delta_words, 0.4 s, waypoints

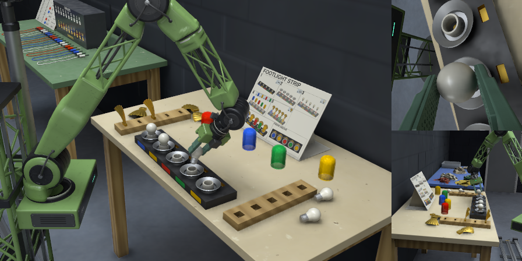R 2 842 1529, -54 78 31, 81 38 44, 43. Base. Camera 959, 0 44 90, 100 0 0

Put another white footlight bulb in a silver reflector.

R left 61 up 4 away 64 tipaway 16 ccw 25 tipright 9 close 2 B500500500
